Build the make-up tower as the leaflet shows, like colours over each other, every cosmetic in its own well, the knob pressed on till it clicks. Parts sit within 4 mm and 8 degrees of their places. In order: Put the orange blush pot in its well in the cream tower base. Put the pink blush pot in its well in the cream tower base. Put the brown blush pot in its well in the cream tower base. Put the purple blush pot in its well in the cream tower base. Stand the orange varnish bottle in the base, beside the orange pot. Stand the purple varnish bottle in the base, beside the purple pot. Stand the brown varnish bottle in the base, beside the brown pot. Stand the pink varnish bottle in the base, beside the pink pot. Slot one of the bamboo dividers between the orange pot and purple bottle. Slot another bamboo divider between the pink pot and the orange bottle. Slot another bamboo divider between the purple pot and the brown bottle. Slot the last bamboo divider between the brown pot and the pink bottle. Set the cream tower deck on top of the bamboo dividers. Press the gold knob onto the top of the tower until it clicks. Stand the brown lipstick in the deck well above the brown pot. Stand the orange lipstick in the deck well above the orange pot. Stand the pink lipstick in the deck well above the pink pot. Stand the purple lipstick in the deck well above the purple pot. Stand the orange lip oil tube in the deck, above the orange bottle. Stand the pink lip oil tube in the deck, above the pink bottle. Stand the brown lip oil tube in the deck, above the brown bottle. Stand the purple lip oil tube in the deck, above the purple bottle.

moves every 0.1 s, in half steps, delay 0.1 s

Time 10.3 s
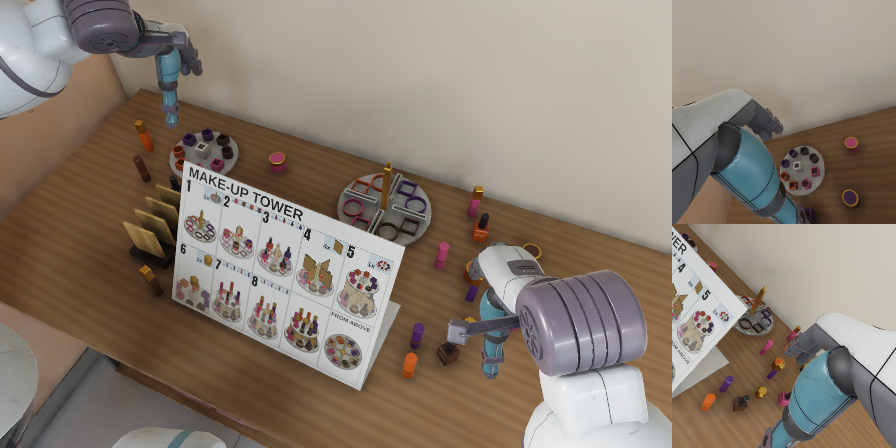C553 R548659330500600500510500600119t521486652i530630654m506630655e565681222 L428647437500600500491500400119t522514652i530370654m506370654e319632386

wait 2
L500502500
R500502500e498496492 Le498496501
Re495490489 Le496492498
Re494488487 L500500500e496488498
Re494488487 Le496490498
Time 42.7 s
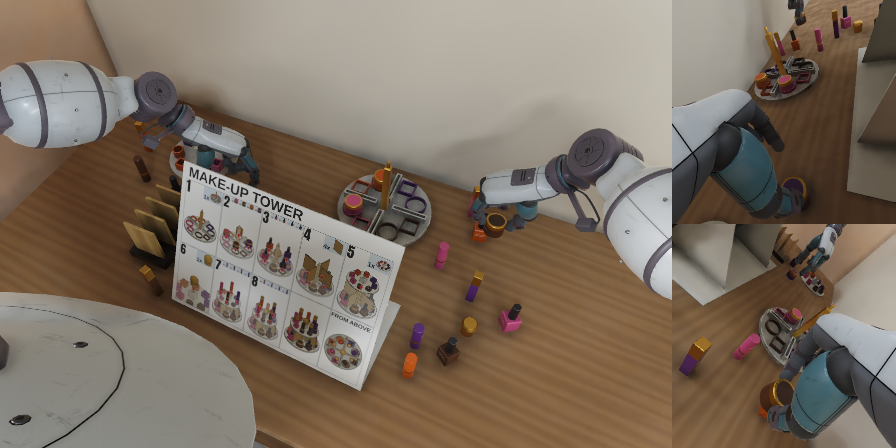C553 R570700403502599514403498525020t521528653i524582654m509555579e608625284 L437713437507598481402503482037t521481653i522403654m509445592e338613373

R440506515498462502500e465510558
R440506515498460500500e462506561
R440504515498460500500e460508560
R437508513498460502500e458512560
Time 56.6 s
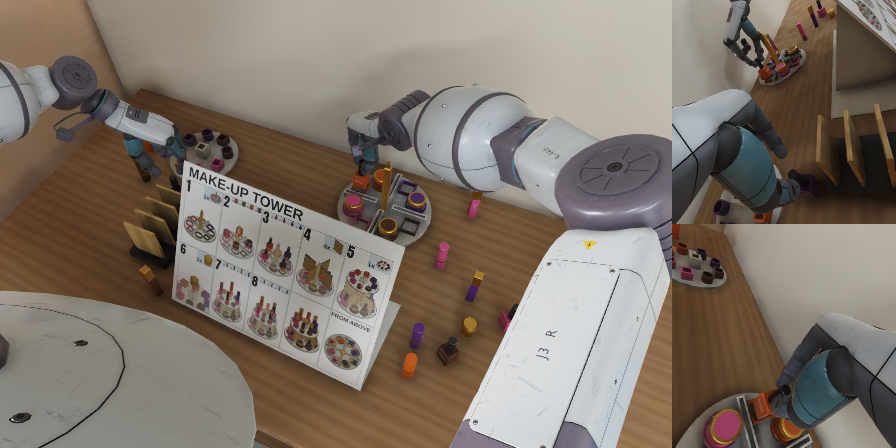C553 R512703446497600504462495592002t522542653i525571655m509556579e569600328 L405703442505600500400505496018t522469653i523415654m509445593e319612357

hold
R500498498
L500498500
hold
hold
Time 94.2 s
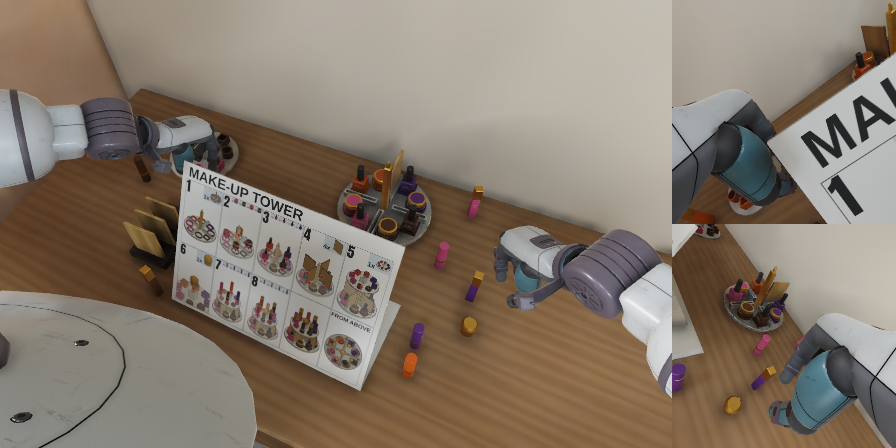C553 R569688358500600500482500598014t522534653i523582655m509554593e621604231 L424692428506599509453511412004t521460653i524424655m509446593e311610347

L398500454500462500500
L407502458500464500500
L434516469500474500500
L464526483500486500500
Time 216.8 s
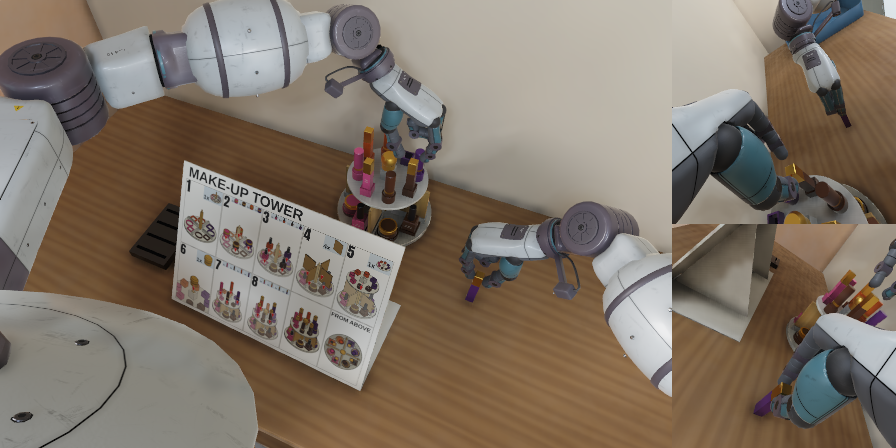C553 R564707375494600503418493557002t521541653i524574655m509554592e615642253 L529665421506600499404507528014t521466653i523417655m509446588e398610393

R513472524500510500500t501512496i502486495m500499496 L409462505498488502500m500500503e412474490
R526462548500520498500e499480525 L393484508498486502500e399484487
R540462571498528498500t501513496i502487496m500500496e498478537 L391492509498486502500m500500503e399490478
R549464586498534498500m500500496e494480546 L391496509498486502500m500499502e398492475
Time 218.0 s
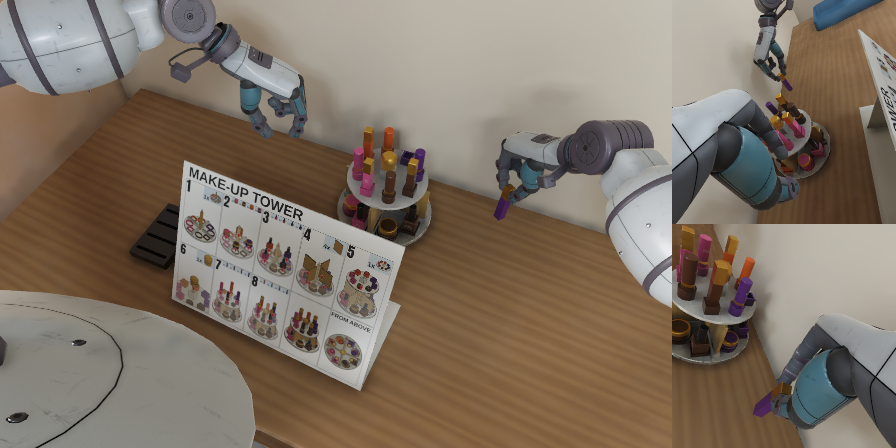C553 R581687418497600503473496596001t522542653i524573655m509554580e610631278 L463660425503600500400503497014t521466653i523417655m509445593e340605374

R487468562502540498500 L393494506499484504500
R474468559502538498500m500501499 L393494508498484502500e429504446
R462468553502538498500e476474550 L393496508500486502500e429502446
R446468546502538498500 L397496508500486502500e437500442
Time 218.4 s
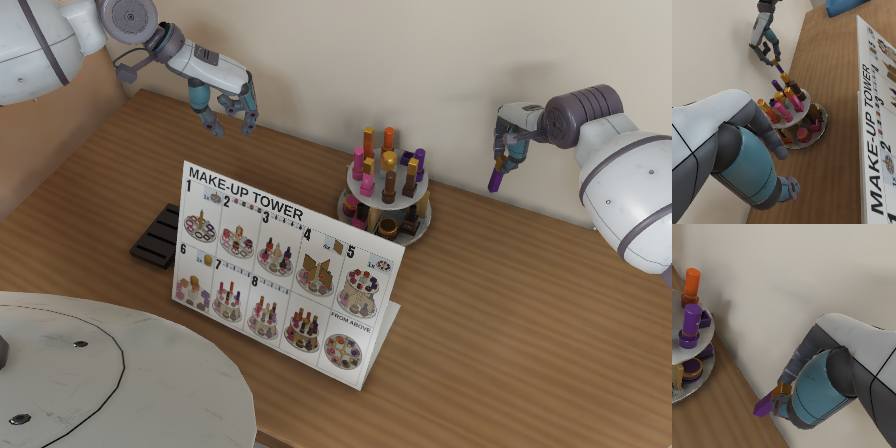C553 R576680429499600504500496600002t522542653i524573655m509555579e605627288 L441659427501600500401501486014t521466653i523417655m509445593e325606363

R431462541502540498500 L408492507500488502500e448502450
R413472531502538498500 L429498503500490502500
R401472527502538498500 L452500504500494502500
R397468526502538498500 L476498503
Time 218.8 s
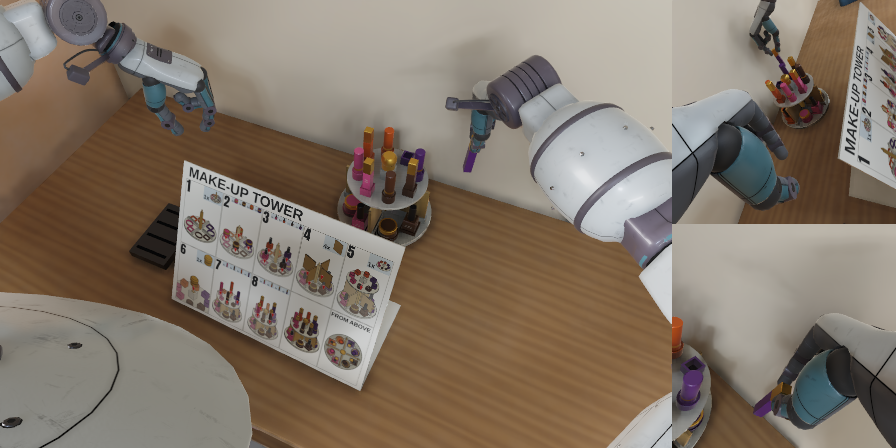C553 R558673436500600505527495596002t522542653i524573655m509555579e599623299 L428658428501600500402501480014t521466653i523417655m509445593e316607354

R395468524500538498500e444478575
R396474522500538498500e440478574
R404480520502534498500e437484571
R430496515502524498500
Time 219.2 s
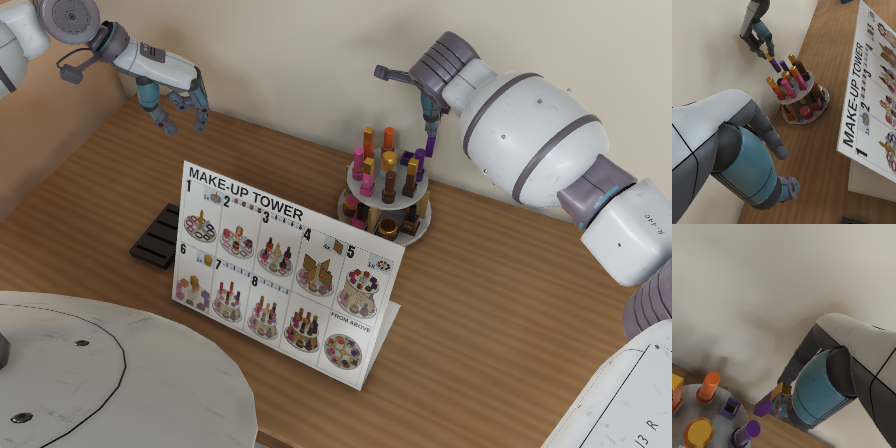C553 R539668440502600506549494587002t522542653i524573655m509555578e588620313 L428658428500600500402500480014t521466653i523417655m509445593e316607353

R457508509500514498500
R484514503500508498500
hold
R500500500500500500500
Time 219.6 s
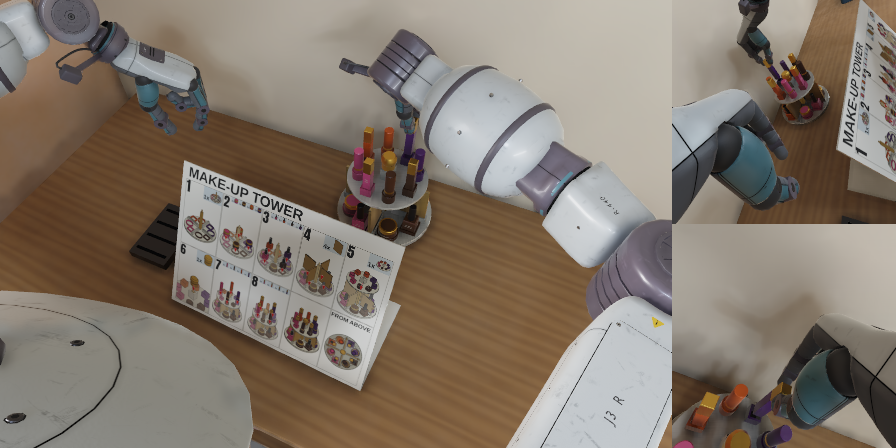C553 R535670441503600506554493584002t522542653i524573655m509555578e583620318 L428658428500600500402500480014t521466653i523417655m509445593e316607353

hold
hold
hold
hold
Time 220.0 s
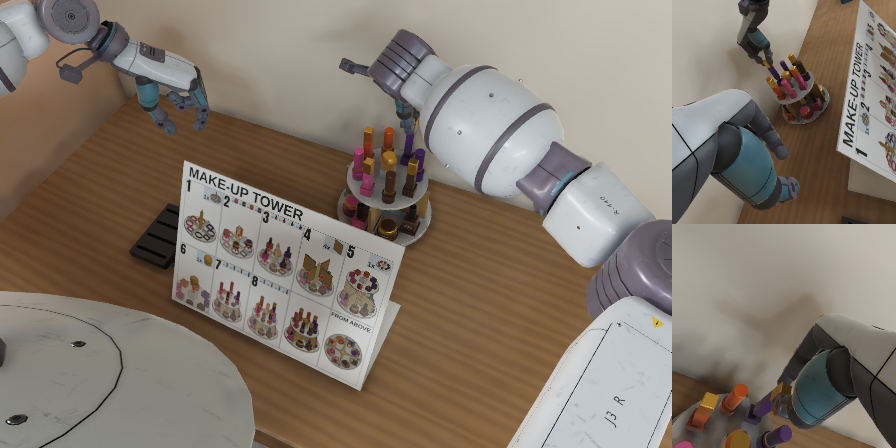C553 R535670441503600506553493584002t522542653i524573655m509555578e583620318 L428658428500600500402500480014t521466653i523417655m509445593e316607353

R500500498
hold
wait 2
R498500502
R498500502500498498500
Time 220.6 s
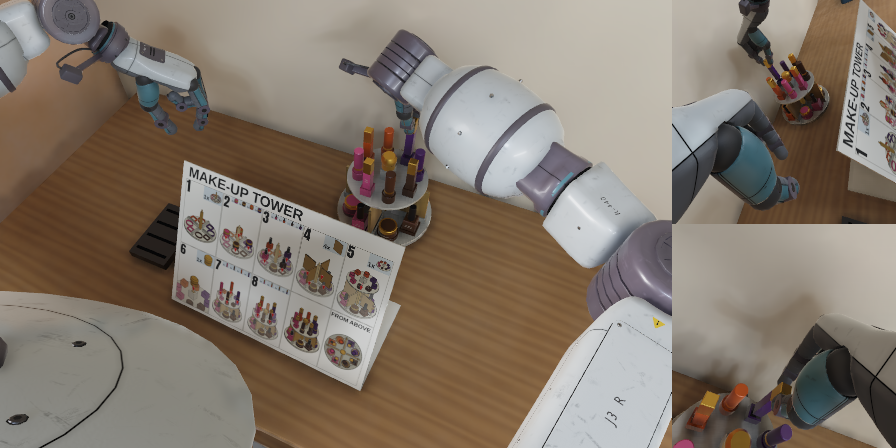C553 R535670441503600506553493584002t522542653i524573655m509555578e583620318 L428658428500600500402500480014t521466653i523417655m509445593e316607353

R498500500500496498500
R500502500502496498500
R500506500
R500510500
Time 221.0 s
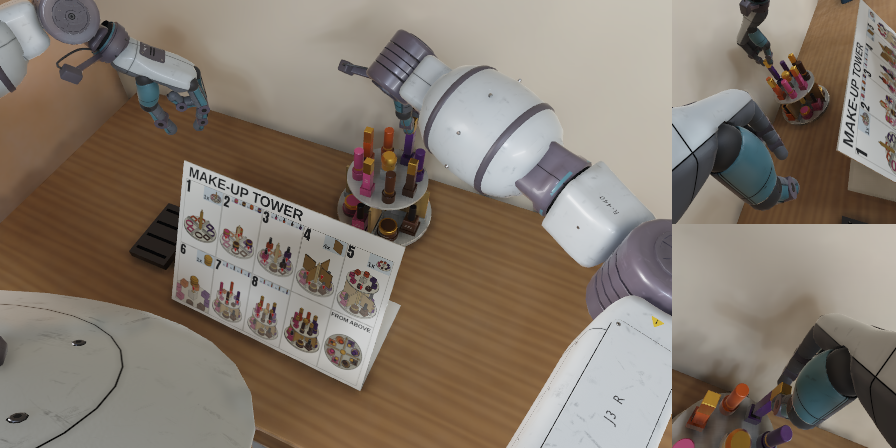C553 R535670441505600506551492585002t522542653i524573655m509555578e583621317 L428658428500600500402500480014t521466653i523417655m509445593e316607353

R500514500
R500516500
R500520500
R500522500
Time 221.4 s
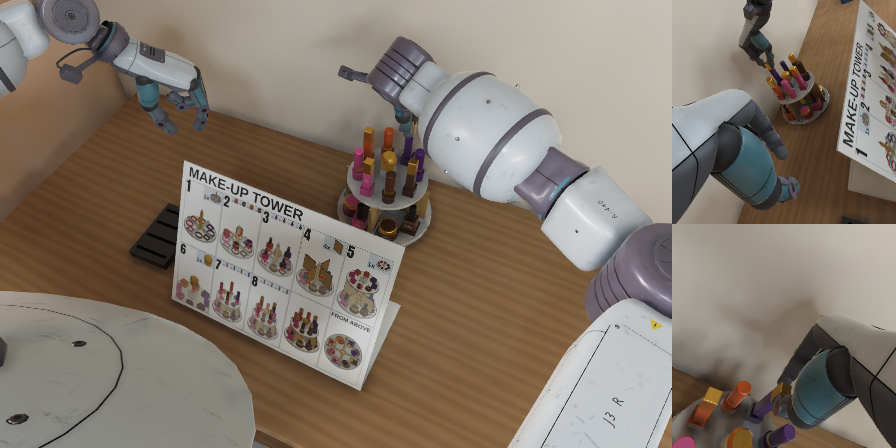C553 R535673441505600506551492585002t522542653i524573655m509555578e583622317 L428658428500600500402500480014t521466653i523417655m509445593e316607353

R500522498t503512497
R500518500e500502500
R500510500
hold
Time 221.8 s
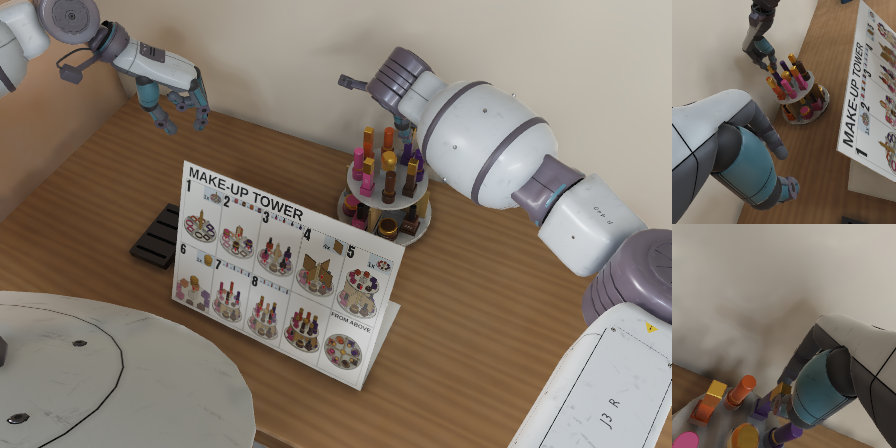C553 R535677441505600506551492585002t522542653i524573655m509555578e583624317 L428658428500600500402500480014t521466653i523417655m509445593e316607353

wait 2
R500500500t502509497i502490497
R500498500t501503499i501497499
Rt500499500i500501500
hold
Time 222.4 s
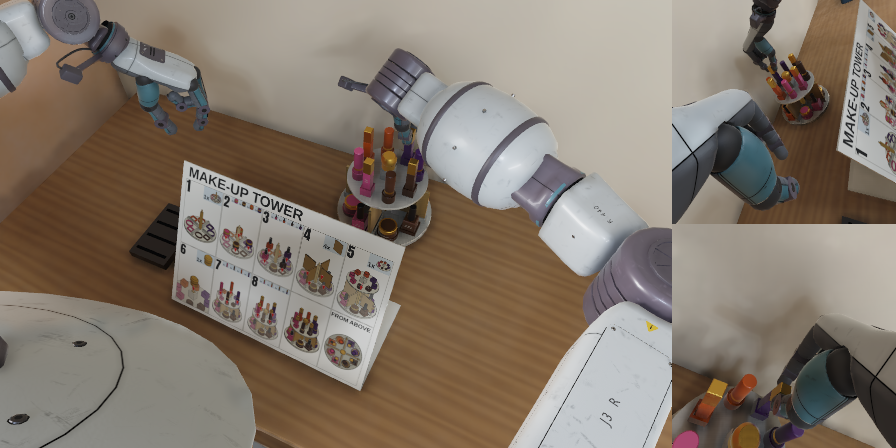C553 R535677441505600506551492585003t522541653i524574655m509555578e583623317 L428658428500600500402500480014t521466653i523417655m509445593e316607353

Rt500499500
Rt500499500i500501500
Rt500497500i499503500
R500498500t500493500i499508500m500499503
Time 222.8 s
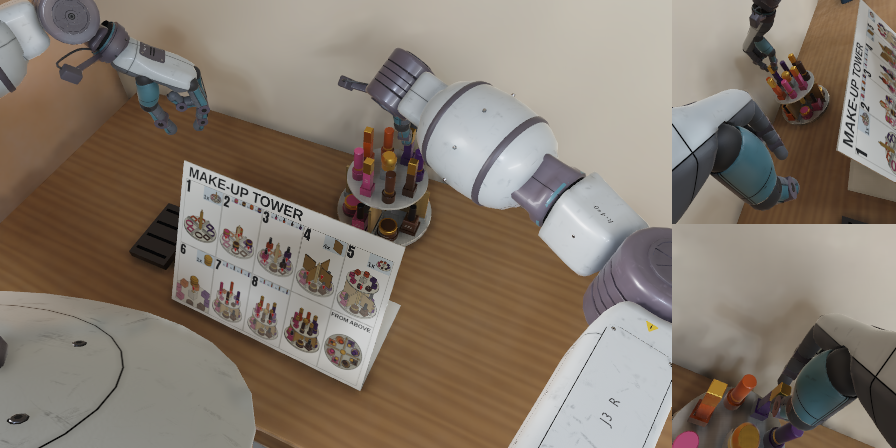C553 R535677441505600506551492585006t522539653i524576655m509555578e583623317 L428658428500600500402500480014t521466653i523417655m509445593e316607353

R502482498t500494500i499506500m500500505
R505464493500498500500t500499500i500501500m500497507
R517450472498494500500t500499500i500502500m500499508
R530452449498488500500t499496500i499505500m500500506
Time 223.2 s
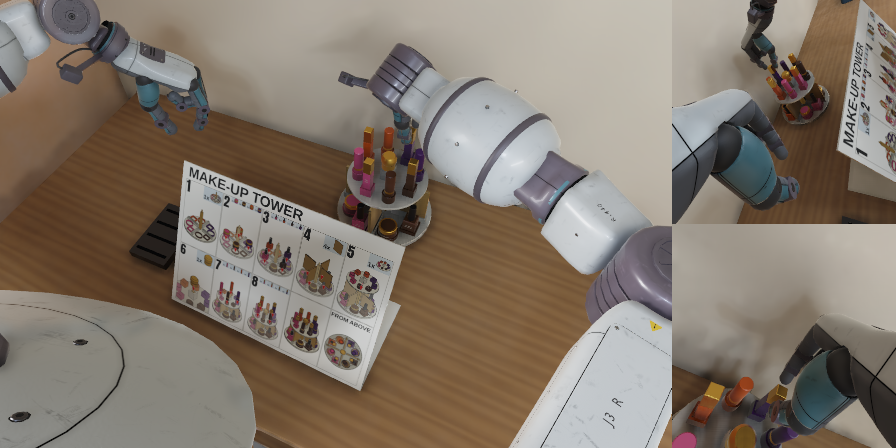C553 R536671439504600506550492586011t522535653i523581655m509553586e585621315 L428658428500600500402500480014t521466653i523417655m509445593e316607353

R546468427498484500500t499491500i498509500m500501505e567480431
R553490413496482501500t499489500i498510500e574490415
R558508406496482501500t500488500i499511499m499500503e572500407
R554512407497480503500t500489500i499511499e567504402
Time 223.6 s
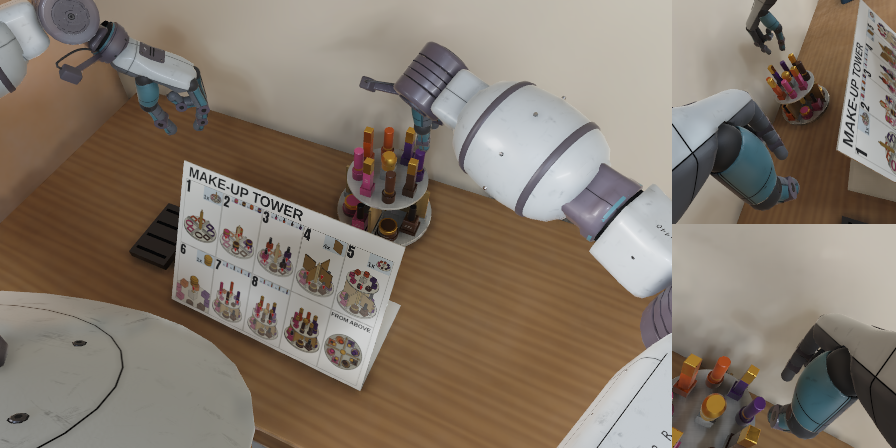C553 R546668423504600505539493592029t521524653i522593655m509554591e599619299 L428658428500600500402500480014t521466653i523417655m509445593e316607353

R554512409497480503500t501489500i500511500e562502399
R554512409495480503500t500492500e556502398
R556514406495482503500m500500501e551502395
R556512406497482503500e547500392
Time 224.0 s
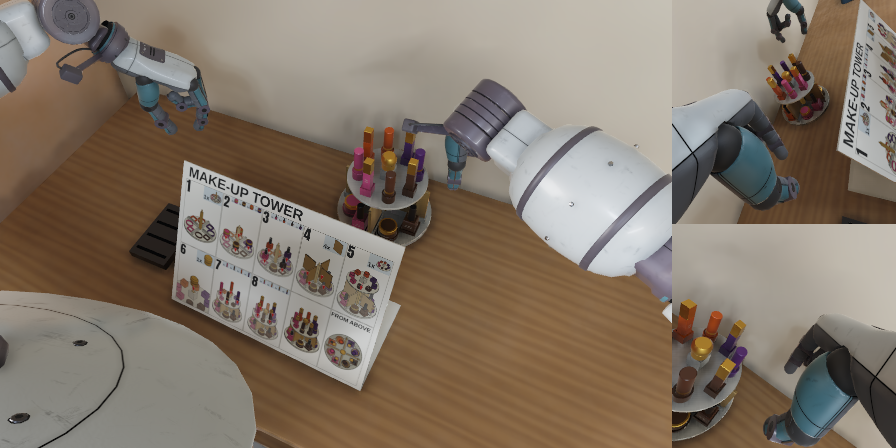C553 R555670407503600504528496596045t521514653i521603655m508554592e611619278 L428658428500600500402500480014t521466653i523417655m509445593e316607353

R556512406496480501500e542500389
R554512407496480501500e535500388
R554512409497480503500e528496392
R554514409495482503500e524496391
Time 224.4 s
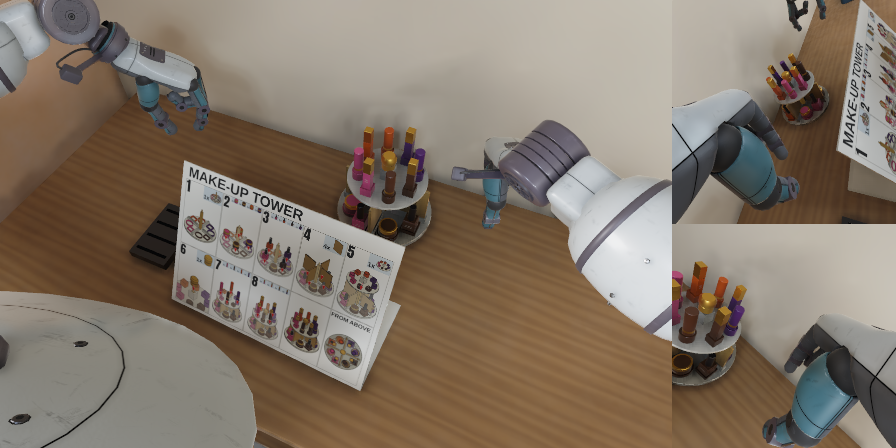C553 R567672386502600503513497599046t521512653i522603655m508554593e618619256 L428658428500600500402500480014t521466653i523417655m509445593e316607353

R553512413495482503500e518494394
R548508420497484503500e512492403
R536510437498488502500
R524508458498492502500
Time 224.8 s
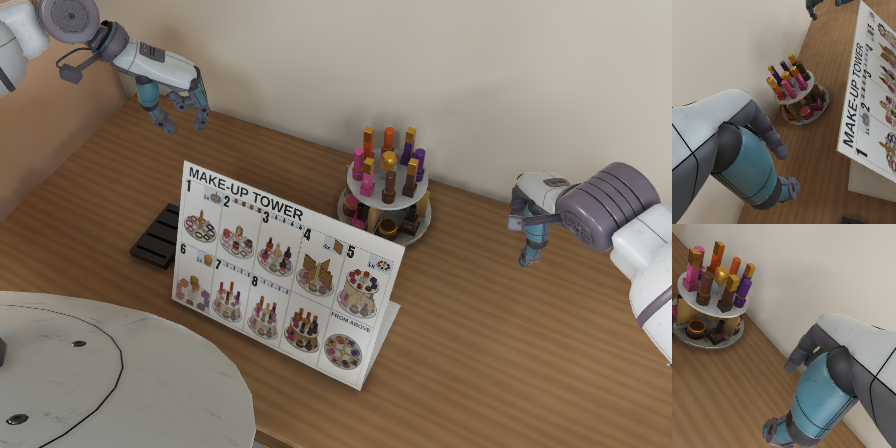C553 R576674371501600501503499600046t521512653i522603655m508554593e621618236 L428658428500600500402500480014t521466653i523417655m509445593e316607353

R512502481
R505502495498498500500
hold
hold
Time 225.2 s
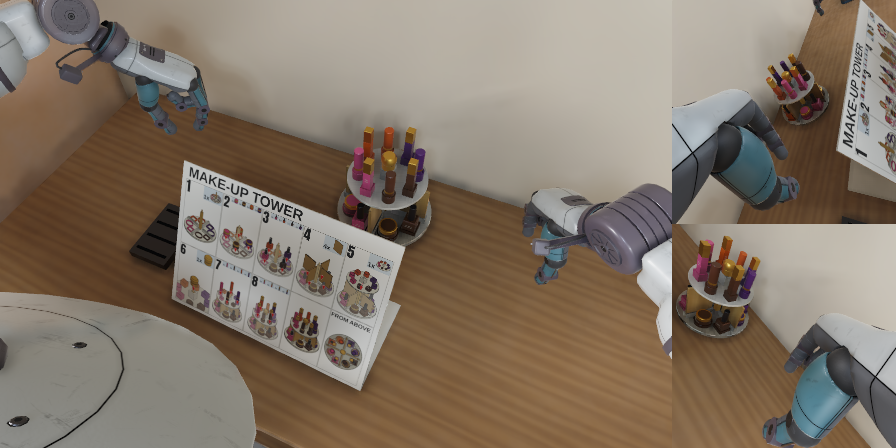C553 R578675367500600500500500600046t521512653i522603655m508554593e621618233 L428658428500600500402500480014t521466653i523417655m509445593e316607353

hold
hold
hold
hold
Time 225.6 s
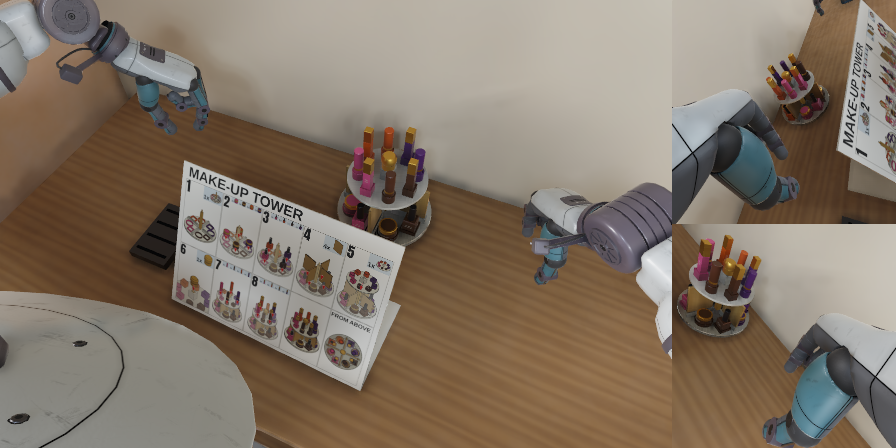C553 R578675367500600500500500600046t521512653i522603655m508554593e621618233 L428658428500600500402500480014t521466653i523417655m509445593e316607353

hold
hold
hold
hold
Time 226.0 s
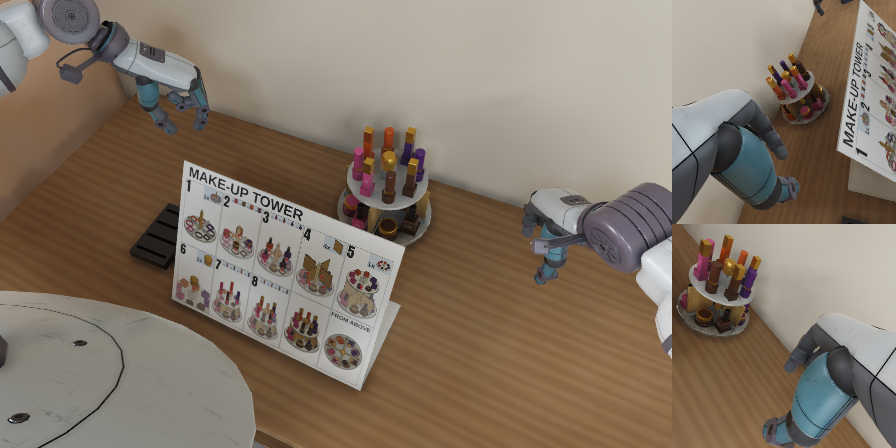C553 R578675367500600500500500600046t521512653i522603655m508554593e621618234 L428658428500600500402500480014t521466653i523417655m509445593e316607353

done
